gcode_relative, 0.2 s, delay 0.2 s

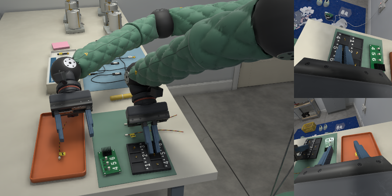R 920 -111 62, 3 88 -47, 100 -3 0, 66. L 731 -34 21, 5 73 -68, 100 -8 -1, 8. Camera 959 600 571, -27 -82 -50, -95 32 0

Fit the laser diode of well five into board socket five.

T2 G91 G1 X-0.4 Y0.1 Z-0.7 A0.0 B0.0 C0.0 S8.8
